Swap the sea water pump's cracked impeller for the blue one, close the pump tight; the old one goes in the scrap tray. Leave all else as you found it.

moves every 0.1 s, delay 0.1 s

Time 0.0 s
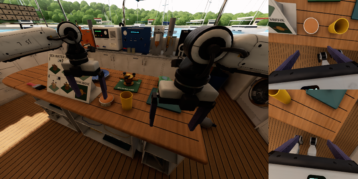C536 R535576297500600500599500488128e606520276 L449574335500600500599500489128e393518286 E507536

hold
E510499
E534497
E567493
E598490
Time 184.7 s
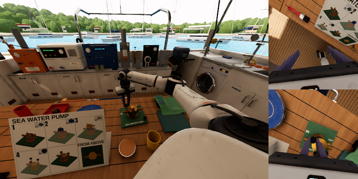C533 R486624382500600500590500544025e551558344 L385575249500600500569500573128e390519175 E454533

R500505500
R500504499500503500500
R501503499500523500500
R501503499500544500500
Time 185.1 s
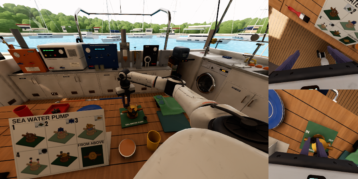C532 R485625382500600500591500542025e550558344 L385575249500600500569500573128e390519175 E454533

R501503499500553500500
R501503499500555500500
R501503499500556500500
R500503499500556500500
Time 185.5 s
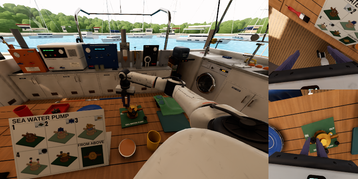C533 R485625382500600500592500461025e550559344 L385575249500600500569500573128e390519175 E454533

R500503499500555500500
R500503499500555500500
R501503499500555500500
R501503499500555500500
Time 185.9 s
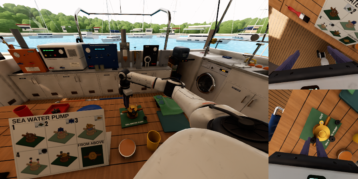C532 R485625382500600500542500409025e550560344 L385575249500600500569500573128e390519175 E454533

R500503499500556500500
R500503499500556500500
R500503499500555500500
R501503499500555500500
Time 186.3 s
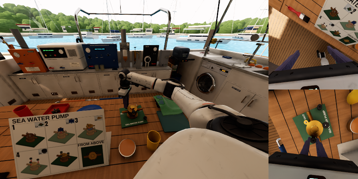C533 R485625382500600500461500408025e550562343 L385575249500600500569500573128e390519175 E454533

R501503499500556500500
R501503499500556500500
R500503499500555500500
R500503500500555500500
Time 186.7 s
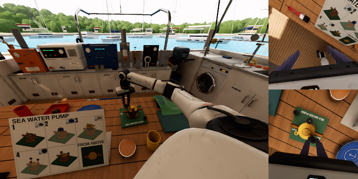C533 R485625382500600500405500468025e549563343 L385575249500600500569500573128e390519175 E454533

R501503500500556500500
R501503500500556500500
R501503499500555500500
R501503499500555500500
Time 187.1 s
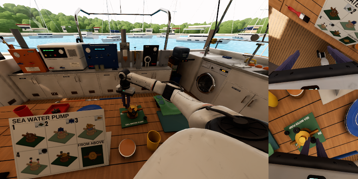C532 R485625382500600500418500557025e549565342 L385575249500600500569500573128e390519175 E454533

R501503499500556500500
R501503500500552500500
R501503499500532500500
hold
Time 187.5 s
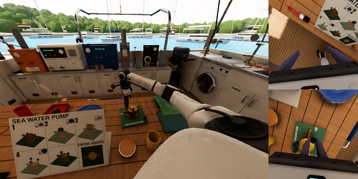C533 R485625382500600500475500597025e548567342 L385575249500600500569500573128e390519175 E454533

R501503499500502500500
hold
R501503499500501500510
hold
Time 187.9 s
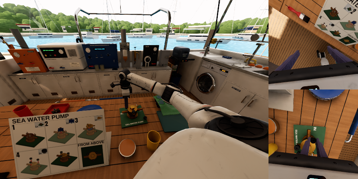C533 R485625382500600500485500599025e548567342 L385575249500600500569500573128e390519175 E454533

hold
R500502500
R500500500500496500500
R500500500500476500500
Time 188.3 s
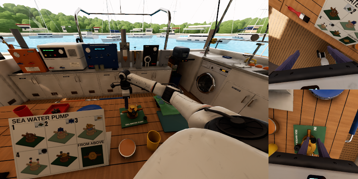C533 R486626382500600500484500599035e549568341 L385575249500600500569500573128e390519175 E454533

R500500500500456500500
R500500501500447500500
R499500501500446500500
R499499500500445500500
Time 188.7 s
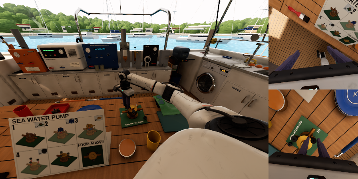C533 R486626382500600500428500569035e549566342 L385575249500600500569500573128e390519175 E454533

R500500500500445500500
R500500500500445501500
R500500500500445501500
R500500500500446500500
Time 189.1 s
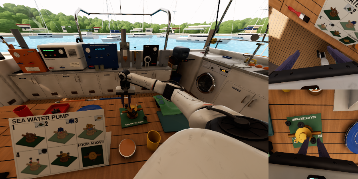C533 R486626382500600500400500492035e549564342 L385575249500600500569500573128e390519175 E454533

R500500500500446500500
R500500500500445500500
R500500500500445500500
R500500500500445500500
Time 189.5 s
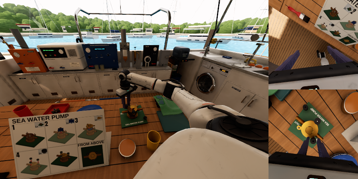C533 R486626381500600500447500415035e550562343 L385575249500600500569500573128e390519175 E454533

R500500500500445500500
R500500500500446500500
R500500500500446500500
R500500500500445500500
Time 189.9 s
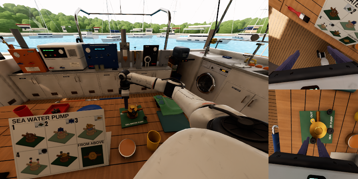C533 R486626382500600500527500404035e550560343 L385575249500600500569500573128e390519175 E454533

R500499500500445500500
R500500500500445500500
R500500500499445500500
R500500500499445500500
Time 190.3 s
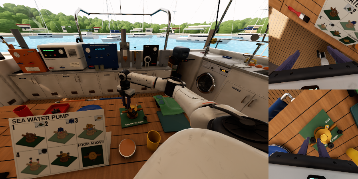C533 R486626382500600500585500447035e551559344 L385575249500600500569500573128e390519175 E454533

R500500500500446500500
R500499500501446500500
R500499500500449500500
R500500500500468500500
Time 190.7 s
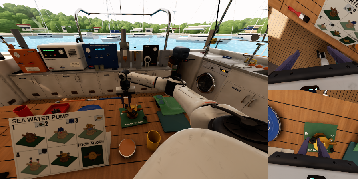C533 R485626381500600500596500527035e551558344 L385575249500600500569500573128e390519175 E454533

R500500500500489500500
hold
R500500500500500500465
hold
hold
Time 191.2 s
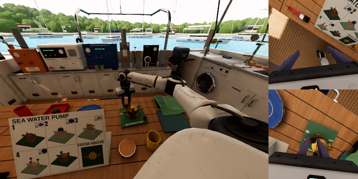C533 R486626382500600500590500545035e551558344 L385575249500600500569500573128e390519175 E454533

hold
hold
hold
R500500500500504500500
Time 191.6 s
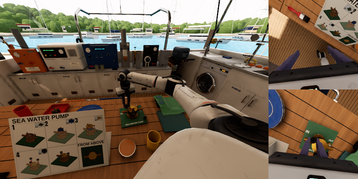C533 R486626382500600500590500544025e551558344 L385575249500600500569500573128e390519175 E454533

R500500500500524500500
R500500500500544500500
R500500500500553500500
R501500500500555500500
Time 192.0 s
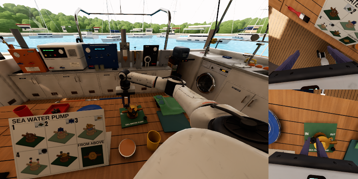C533 R485626381500600500600500501025e551558344 L385575249500600500569500573128e390519175 E454533

R501500500500555500500
R501500500500555500500
R502500500500555500500
R502500500500555500500
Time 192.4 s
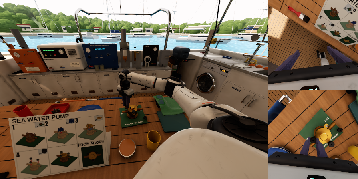C533 R485626382500600500559500420025e550560343 L385575249500600500569500573128e390519175 E454533

R502500500500555500500
R502500500500555500500
R502500500500555500500
R502500499500555500500
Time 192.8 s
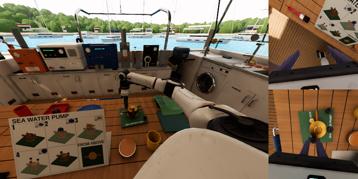C533 R485626382500600500480500402025e550561343 L385575249500600500569500573128e390519175 E454533

R502500499500555500500
R501500499500554500500
R501500499500554500500
R501500499500555500500
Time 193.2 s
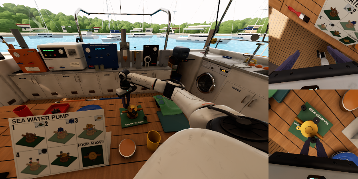C533 R485626382500600500420500440025e550562343 L385575249500600500569500573128e390519175 E454533

R501500499500555500500
R501500499500555500500
R501500498500555500500
R501500498500555500500
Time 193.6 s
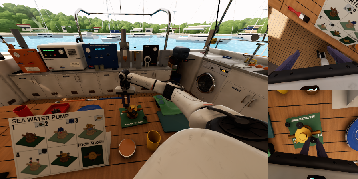C533 R486626382500600500402500520025e549564342 L385575249500600500569500573128e390519175 E454533

R500500498500554500500
R500500499500554501500
R500500499500555501500
R500500499500551500510
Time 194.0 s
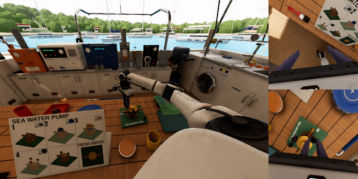C533 R486626382500600500449500586025e549565342 L385575249500600500569500573128e390519175 E454533

R500500499500531500509
R500500499500511500500
hold
R500500500500496500500
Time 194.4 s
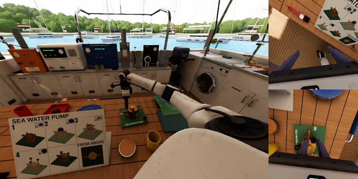C533 R486626381500600500485500599034e549567342 L385575249500600500569500573128e390519175 E454533

R500500500500476500500
R500500501500456500500
R499499501500447501500
R500500500500445500500
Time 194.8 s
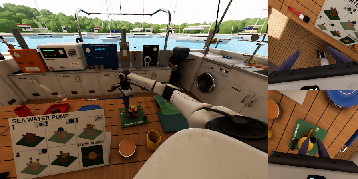C533 R486626382500600500444500583034e549566342 L385575249500600500569500573128e390519175 E454533

R500500500500445500500
R500500500500445500500
R500500500500445500500
R500500500500446500500
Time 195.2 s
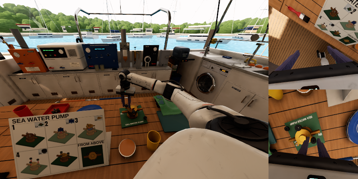C533 R486626382500600500401500513034e549564343 L385575249500600500569500573128e390519175 E454533

R500500500500446500500
R500500500500445501500
R500500500500445500500
R500500500500445500500
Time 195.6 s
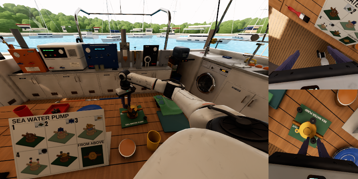C533 R486626382500600500424500435034e550562343 L385575249500600500569500573128e390519175 E454533

R499500500500445500500
R500500500500446500500
R500500500500446500500
R500500500500445500500
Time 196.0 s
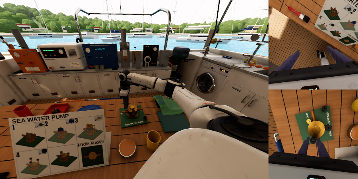C533 R486626382500600500507500400034e550560343 L385575249500600500569500573128e390519175 E454533

R500499500500445500500
R500500500500445500500
R500500500500445500500
R501500500500446499500
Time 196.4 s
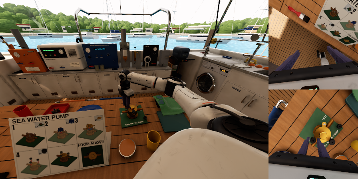C533 R485626382500600500579501439034e551559344 L385575249500600500569500573128e390519175 E454533

R500500500500446499500
R500500500499445500500
R500500500499445500500
R500500500500449500500
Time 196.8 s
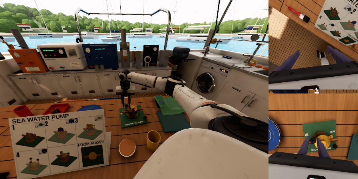C533 R486626382500600500600500507034e551558344 L385575249500600500569500573128e390519175 E454533

R500500500500468500500
hold
hold
R500500500500500500466
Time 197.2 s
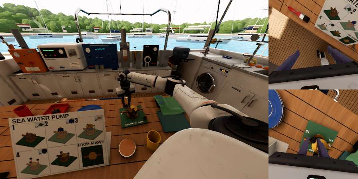C533 R486626382500600500590500544034e551557344 L385575249500600500569500573128e390519175 E454533

hold
hold
hold
hold
hold
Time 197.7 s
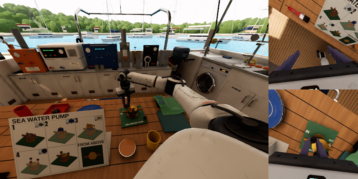C533 R486626382500600500590500544025e551557344 L385575249500600500569500573128e390519175 E454533

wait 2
R500500500501524500500
R500500500500547500500
R500500500500554500500
R501500500500554500500
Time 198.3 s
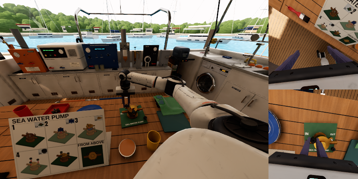C533 R485626382500600500600500490025e551558344 L385575249500600500569500573128e390519175 E454533

R501500500500555500500
R501500500500555500500
R502500500500555500500
R502500500500555500500
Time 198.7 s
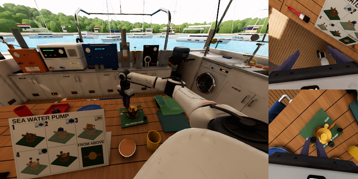C533 R485626382500600500559500420025e551559344 L385575249500600500569500573128e390519175 E454533

R502500500500555500500
R502500500500555500500
R502500500500555500500
R502500499500555500500
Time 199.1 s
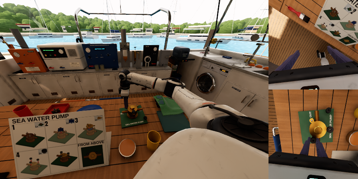C533 R485626382500600500491500400025e550560343 L385575249500600500569500573128e390519175 E454533

R502500499500555500500
R502500499499555500500
R501500499499554500500
R501500499499554500500
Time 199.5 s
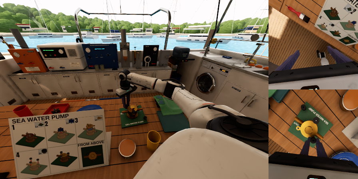C533 R485626382500600501420500440025e550562343 L385575249500600500569500573128e390519175 E454533

R501500499499555500500e498508498
R501500499499555500500
R501500498499555500500
R501500498500555500500
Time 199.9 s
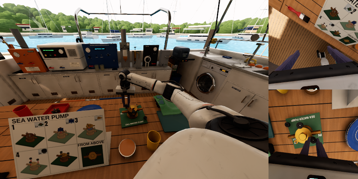C533 R486626382500600500404500530025e549565342 L385575249500600500569500573128e390519175 E454533

R500500499500555500500
R500500499499555500500
R500500499500554501500
R500500499500550500510
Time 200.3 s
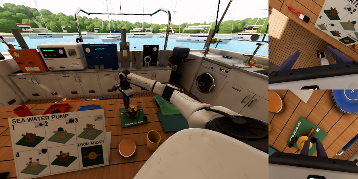C533 R486626382500600500458500591025e549567342 L385575249500600500569500573128e390519175 E454533

R500500499500532500500
hold
hold
R500500500500496500500
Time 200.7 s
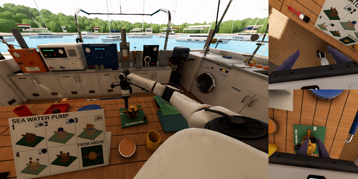C533 R486626382500600500485500599035e548567341 L385575249500600500569500573128e390519175 E454533

R500500500500477500500
R500500500500456500500
R500500500500447500500
R499499500500445500500
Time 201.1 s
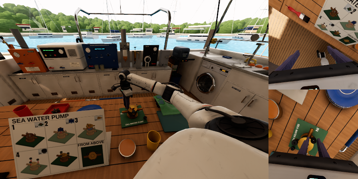C533 R486626381500600500443500582035e549566342 L385575249500600500569500573128e390519175 E454533

R500500500500445500500
R500500501500446500500
R500500500500445500500
R500500500500445500500
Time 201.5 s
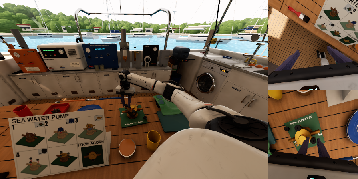C533 R485626382500600500401500514035e549564342 L385575249500600500569500573128e390519175 E454533

R500500500500445500500
R500500500500446500500
R500500500500446500500
R500500500500445500500
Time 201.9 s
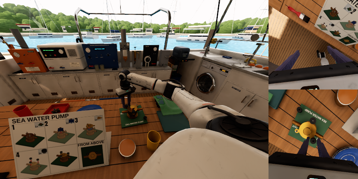C533 R486626382500600500431500428035e550562343 L385575249500600500569500573128e390519175 E454533

R500500500499445500500
R500500500500445500500
R499500500500445500500
R500500500500445500500
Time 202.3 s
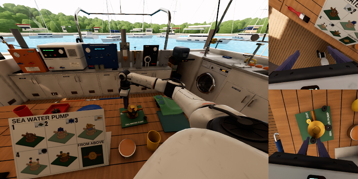C533 R486626382500600500497500400035e550561343 L385575249500600500569500573128e390519175 E454533

R500500500500445500500
R500499500500446500500
R500500500500446500500
R500500500500445500500
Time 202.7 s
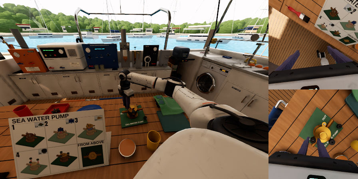C533 R485626382500600500579500438035e551559344 L385575249500600500569500573128e390519175 E454533

R500500500500445500500
R500500500500445500500
R500500500500445500500
R500500500500449499500
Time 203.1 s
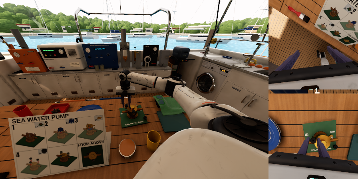C533 R485626381499600500600500507035e551558344 L385575249500600500569500573128e390519175 E454533

R501500500500469499500
R500500500500489500500
hold
R500500500500501500465
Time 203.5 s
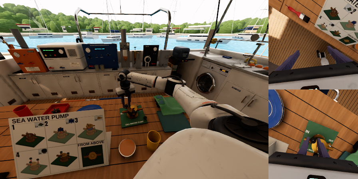C533 R486626382500600500589500545035e551558344 L385575249500600500569500573128e390519175 E454533

hold
hold
hold
hold
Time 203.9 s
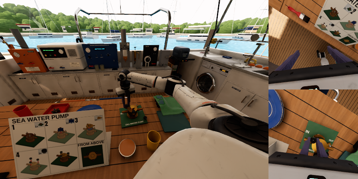C533 R486626382500600500590500544025e551558344 L385575249500600500569500573128e390519175 E454533

hold
R500500500500504500500
R500500500500523500500
R500500500500543500500
R500500500500553500500
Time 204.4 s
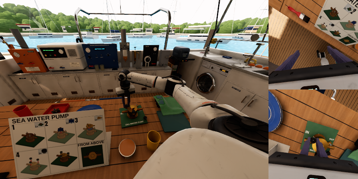C533 R486626382500600500595500530025e551558344 L385575249500600500569500573128e390519175 E454533

R500500500500555500500
R501500500500555500500
R501500500500555500500
R501500500500555500500
